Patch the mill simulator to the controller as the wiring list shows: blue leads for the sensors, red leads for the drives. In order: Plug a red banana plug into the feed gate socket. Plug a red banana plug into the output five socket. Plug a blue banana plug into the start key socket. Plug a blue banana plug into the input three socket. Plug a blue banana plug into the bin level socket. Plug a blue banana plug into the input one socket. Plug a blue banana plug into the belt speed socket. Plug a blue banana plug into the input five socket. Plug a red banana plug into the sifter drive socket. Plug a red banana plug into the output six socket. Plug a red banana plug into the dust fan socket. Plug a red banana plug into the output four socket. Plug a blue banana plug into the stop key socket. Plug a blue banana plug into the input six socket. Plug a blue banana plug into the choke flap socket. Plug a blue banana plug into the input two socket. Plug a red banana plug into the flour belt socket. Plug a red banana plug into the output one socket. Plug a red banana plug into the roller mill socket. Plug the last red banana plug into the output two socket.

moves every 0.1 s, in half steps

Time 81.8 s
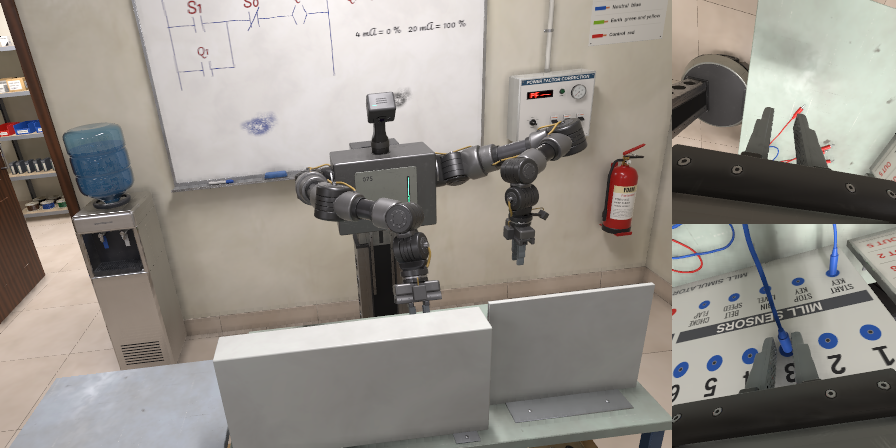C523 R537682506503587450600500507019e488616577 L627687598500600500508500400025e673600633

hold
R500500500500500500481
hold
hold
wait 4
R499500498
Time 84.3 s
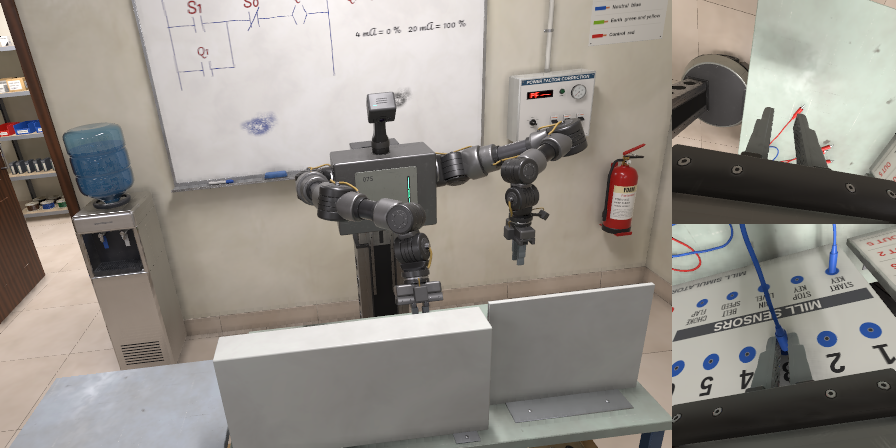C523 R538682504503587451600500507011e490616577 L627687598500600500508500400025e673600633

hold
R498500501
R498500504
hold
hold
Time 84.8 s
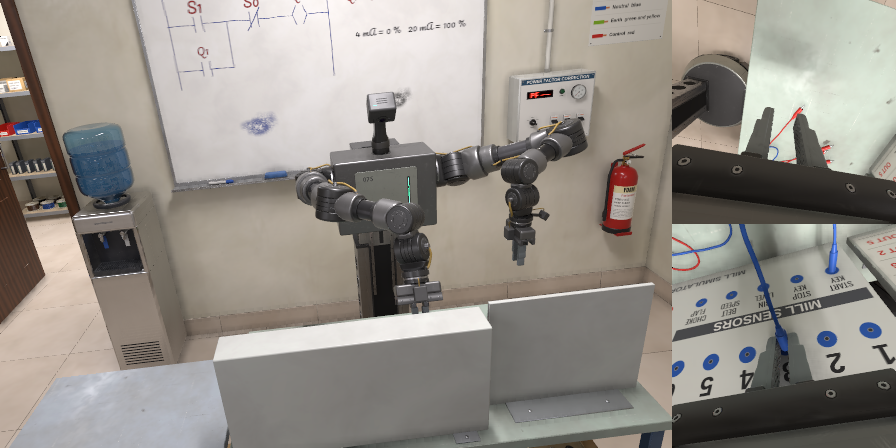C523 R538682504503587450600500507011e488616577 L628687598500600500508500400025e673600633

hold
R500498503500500500500
hold
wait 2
R500498503500500500513
hold
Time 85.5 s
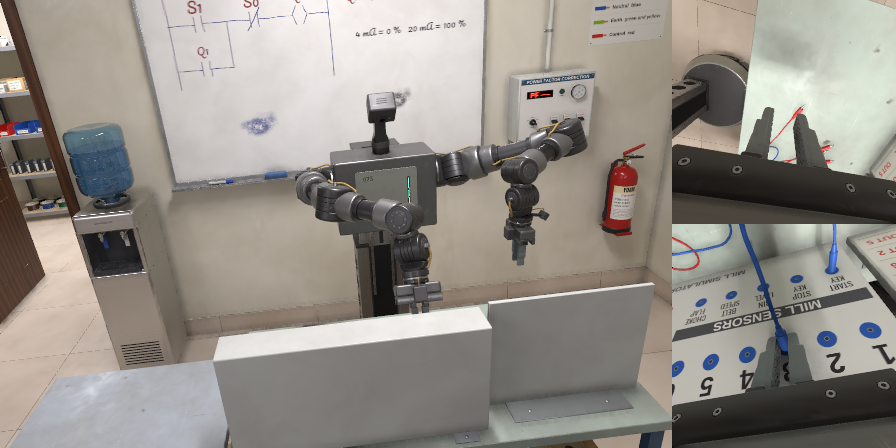C523 R538682504504587450600500507012e488616577 L627687598500600500508500400025e673600633

hold
hold
R499492508501496502504
R498474528503482500500
R495450548506462501500
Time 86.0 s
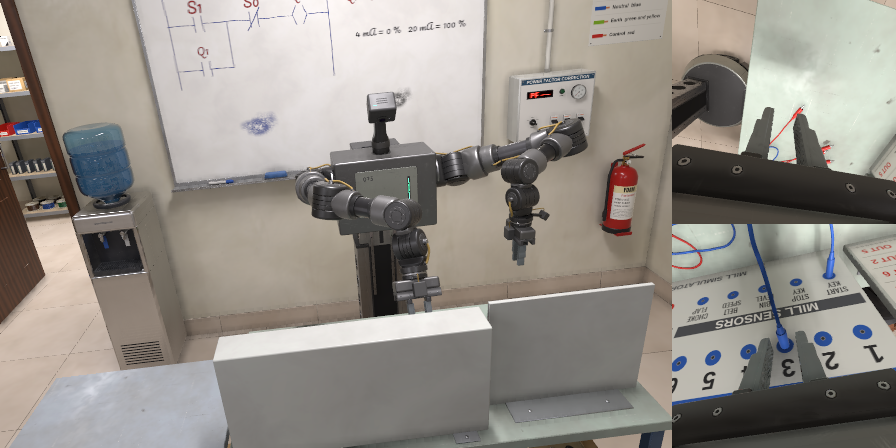C523 R538679508507587451599500514028e485614576 L628687598500600500508500400025e673600633

R489430560508438501500
R476424562512418503500
R458434558515406507500
R442454552517404510500e418458513
R428482547517404513500e435468513
